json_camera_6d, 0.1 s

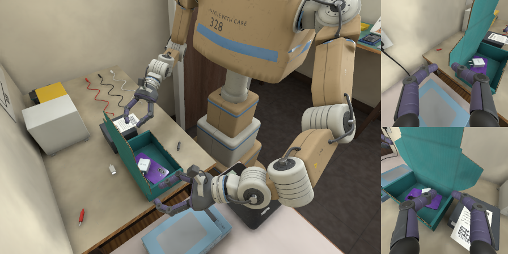R -206 -19 760, -35 89 -31, -93 -27 25, 30, tips 0 -24 146, 0 22 147. L -75 171 540, -90 19 40, 17 -70 69, 27, tips 0 22 146, 0 -22 146. Base. Camera 674, 0 -70 -71
{"right": {"position": [-0.206, -0.019, 0.760], "rotation": [-0.141, -0.377, -0.915, -0.928, -0.272, 0.255], "gripper": 0.030, "thumb": [0.000, -0.024, 0.146], "index": [0.000, 0.022, 0.147]}, "left": {"position": [-0.075, 0.171, 0.540], "rotation": [-0.413, -0.689, -0.596, 0.168, -0.701, 0.693], "gripper": 0.027, "thumb": [0.000, 0.022, 0.146], "index": [0.000, -0.022, 0.146]}, "base": [0.000, 0.000, 0.000]}

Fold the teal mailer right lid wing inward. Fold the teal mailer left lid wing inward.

{"right": {"position": [-0.258, -0.037, 0.760], "rotation": [-0.093, -0.361, -0.928, -0.969, -0.183, 0.168], "gripper": 0.000, "thumb": [0.000, -0.014, 0.143], "index": [0.000, 0.008, 0.141]}, "left": {"position": [-0.076, 0.171, 0.541], "rotation": [-0.413, -0.688, -0.596, 0.167, -0.701, 0.693], "gripper": 0.028, "thumb": [0.000, 0.022, 0.146], "index": [0.000, -0.022, 0.146]}, "base": [0.000, 0.000, 0.000]}
